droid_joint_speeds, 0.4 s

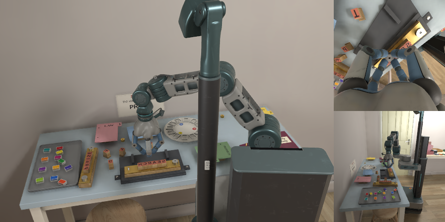R joints 17 -99 31 83 0 66 -110, 282 387 97, 0 0 -100, -98 -20 0, 18, tips 0 -18 156, 19 0 156, 0 19 157, -18 0 157. Torso joints 504. Base. Camera -758 192 920, 85 9 -52, 8 -100 -4

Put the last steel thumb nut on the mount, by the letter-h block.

[-0.55, 0.21, 0.31, -0.45, 0.02, 0.15, -0.60, 0.98, 0.000, 0.000, 0.000, 0.000, 0.000, 0.000, 0.000, 0.000, 0.000, 0.000, 0.000, 0.000, -0.002, 0.000, 0.000, 0.000]
